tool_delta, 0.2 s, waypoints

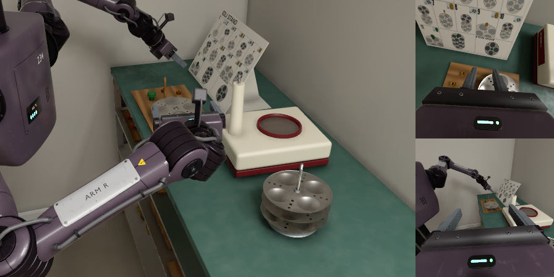R -30 469 879, -18 9 98, 98 -2 18, 110. L -72 656 1584, 62 73 30, 45 -1 -89, 36. Base. Camera 837, 2 52 85, 100 -4 0

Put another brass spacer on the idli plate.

R500500500500500500500 L488452516500499501500 B500500500
